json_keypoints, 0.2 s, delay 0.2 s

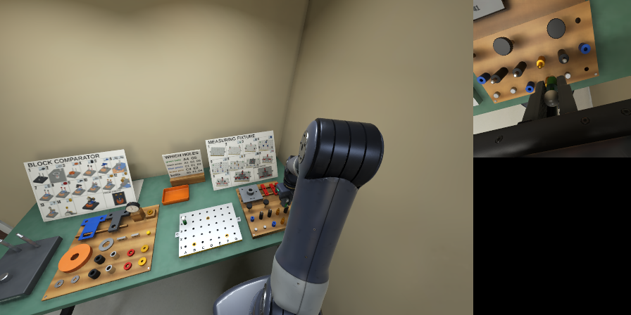R 391 -197 104, -1 -1 -100, 0 -100 1, 17. Base. Camera 24 131 706, 76 -20 -61, -25 -97 0
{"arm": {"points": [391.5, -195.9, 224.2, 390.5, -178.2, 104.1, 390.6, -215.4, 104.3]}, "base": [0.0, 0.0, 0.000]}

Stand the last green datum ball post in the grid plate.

{"arm": {"points": [434.1, -107.6, 223.5, 433.5, -97.6, 103.5, 433.5, -117.9, 103.5]}, "base": [0.1, 0.1, 0.000]}
